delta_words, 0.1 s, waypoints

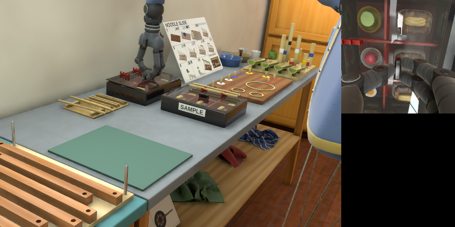R -57 431 1603, -2 100 5, 85 4 -53, 6, tips 0 -15 176, 15 13 178, -15 13 178. Camera 520, 3 35 94, 100 -8 0

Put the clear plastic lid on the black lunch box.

R left 1 down 4 near 2 tipnear 2 tipright 1 close 6t500524488i500483492m500481491
